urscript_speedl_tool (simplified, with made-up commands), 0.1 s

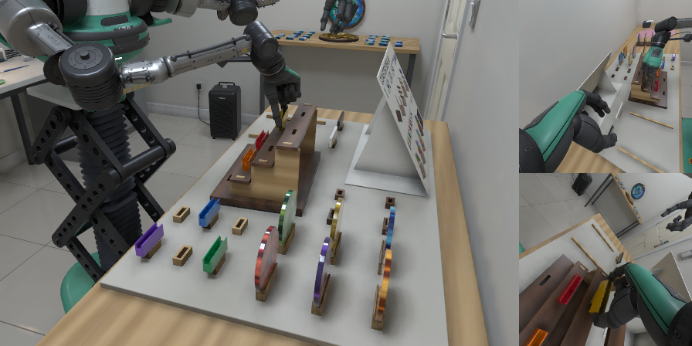R 57 345 968, 21 98 -5, 25 0 97, 43, tips 15 7 124, 15 86 125, 6 45 63, -10 42 56, -22 42 51. L 206 186 1289, -34 92 -17, -45 0 89, 40, tips 15 -19 125, 23 -74 125, 6 -74 125, -10 -40 66, -22 -39 59. Base. Camera 501, 0 46 89, 100 -1 0

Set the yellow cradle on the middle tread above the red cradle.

right: speedl(in_tool([0.001, 0.002, 0.008, 0.00, 0.00, 0.00]), a=5)
right: rq_move(181)
right: set_thumb([0.000, 0.000, 0.000])
right: set_index([0.000, 0.000, 0.000])
right: set_middle([0.000, 0.000, 0.000])
right: set_ring([0.000, 0.000, 0.000])
right: set_little([0.000, 0.000, 0.000])
left: speedl(in_tool([0.000, 0.000, 0.000, 0.00, 0.00, 0.00]), a=5)
left: rq_move(148)
left: set_thumb([0.000, 0.000, 0.000])
left: set_index([0.000, 0.000, 0.000])
left: set_middle([0.000, 0.000, 0.000])
left: set_ring([0.000, 0.000, 0.000])
left: set_little([0.000, 0.000, 0.000])
set_base([0.000, 0.000, 0.00])
